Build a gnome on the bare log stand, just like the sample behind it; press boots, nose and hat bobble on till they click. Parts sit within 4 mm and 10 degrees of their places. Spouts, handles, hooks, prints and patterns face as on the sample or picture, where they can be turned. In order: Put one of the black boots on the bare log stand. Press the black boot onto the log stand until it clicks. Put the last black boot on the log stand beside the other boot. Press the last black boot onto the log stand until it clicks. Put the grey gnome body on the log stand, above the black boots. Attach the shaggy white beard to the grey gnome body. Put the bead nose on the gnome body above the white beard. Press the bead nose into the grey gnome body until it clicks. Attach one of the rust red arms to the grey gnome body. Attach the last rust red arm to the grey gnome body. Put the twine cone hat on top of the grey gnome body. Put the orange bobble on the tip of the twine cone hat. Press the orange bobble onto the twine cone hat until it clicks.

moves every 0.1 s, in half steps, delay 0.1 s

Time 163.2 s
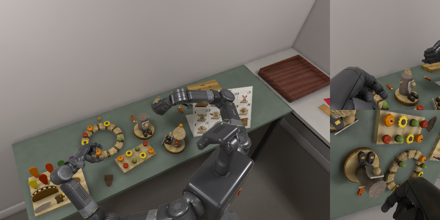C549 R512784508463550578453562438016t515525624i516569625m507544574r490540566l479539560e605767509 L444779421568565533518530406027t515482624i515424626m506456574r490460566l478461560e463798340

hold
hold
hold
hold
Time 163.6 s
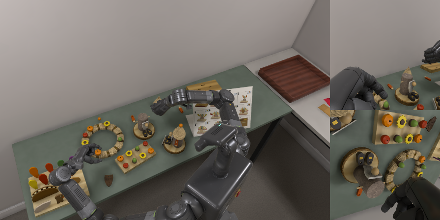C549 R511784507463550579453563438016t515525624i516569625m507544574r490540566l479539560e605767509 L443779420568565533517530406027t515482624i515424626m506456574r490460566l478461560e463798340

hold
hold
L507496505500502506500t500496500i500505500
L515496511498502513500t500493500i500507500
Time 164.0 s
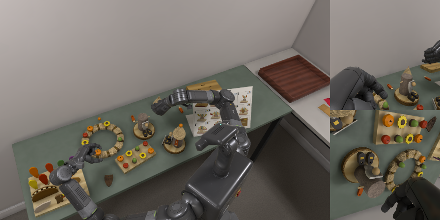C549 R511784508463550579453563438016t515525624i516569625m507544574r490540566l479539560e606767509 L443779421568565533517530406027t515482624i515424626m506456574r490460566l478461560e463798340

L526498525494506524500i500507500
L535502535492508533500t500495500i500507500
L549508548490514547500t500496500i500507500
L556518557490518559500t500496500i500507500
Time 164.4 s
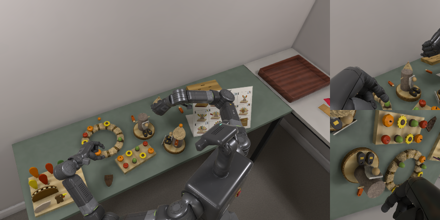C549 R511784507463550579453563438016t515525624i516569625m507544574r490540566l479539560e606767509 L448780426557577528508528404015t515475625i516433626m506456574r490460566l478461560e462796344

L562526560489524564500t500495500i500508500
L563530562490528566500t500495500i501508500
L563530559492532565500t500495500i501508500
L565534561495534565500t500495500i501508499
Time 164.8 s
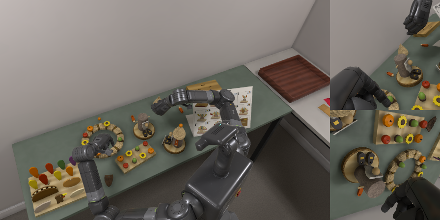C549 R511784508463550579453563438016t515525624i516569625m507544574r490540566l479539560e605767509 L458786437523596516482520404004t515469625i516443626m506456574r490460566l478461560e461793352

L564534556496536564500t500495500
L562536555498538562500t499495500
L561536550498540562500t499495500
L561536550498542562500t500494500
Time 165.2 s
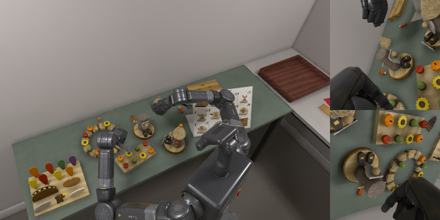C549 R511784508463550579453563438016t515525624i516569625m507544574r490540566l479539560e605767509 L469793448485598512453504412000t515463625i517449625m506456574r490460566l478461560e463792361

L560536549499542561500t500494500
L559536547501544560500t501492497i501508497r500500499l501500499
L557538546504544560500t501490496i502510496m500500497r500500497l501500497
L556536544505546559500t501496498i501506498
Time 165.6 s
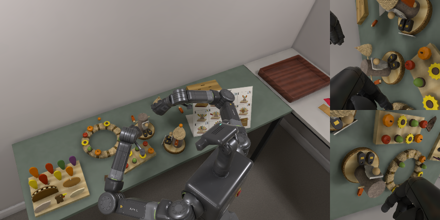C549 R511784508463550579453563438016t515525624i516569625m507544574r490540566l479539560e605767509 L479800458451585522433480428000t515460625i517449625m506456574r490460565l479461559e465792370

L555538543505546559500m500500497r500500497l500500497
L555538543505548559500i501504499m500500497r500499497
L552538542505546559500i501504499m500500497r500499498l500499498
L549538542508546559500
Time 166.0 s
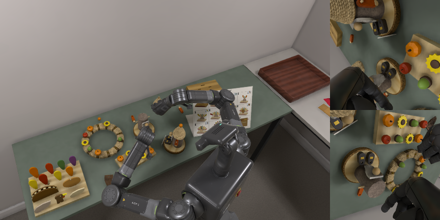C549 R511784508463550579453563438016t515525624i516569625m507544574r490540566l479539560e605767509 L487806466434563540427458446000t515460624i517449625m506456570r490460562l479461556e467792374

L548536541508546559500t500496498
L545536541510546558500
L542534543511546556500
L538534544513544555500
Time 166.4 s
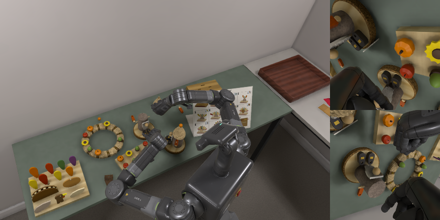C549 R511784508463550578453563438016t515525624i516569625m507544574r490540566l479539560e605767509 L497812475430533564435432465000t515461624i517450625m506456568r490459561l479460555e470793379

L529528541512538548500
L520524536510530539500i500503499
L512514527506520526500
L507508518506512516500
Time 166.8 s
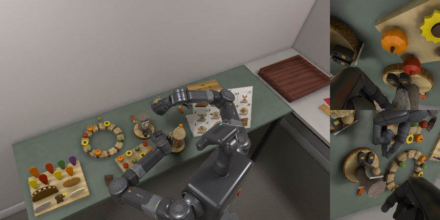C549 R511784508463550578453563438016t515525624i516569625m507544574r490540566l479539560e605767509 L503818485444504583454415474000t515461624i517450625m506456568r490459561l479460555e472795382

L504502507504506507500t501496499
hold
hold
Li501502499
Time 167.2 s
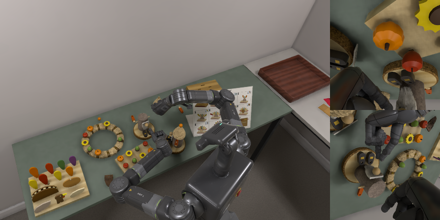C549 R511784508463550578453563438016t515525624i516569625m507544574r490540566l479539560e605767509 L504819487447500585458413474000t515461624i517450625m506456568r490459561l479460555e473795383

hold
hold
Lt500496499i500499500m500500501l500500501
L496498495i500499500r500500501l500501501
Lt500496498m500500502
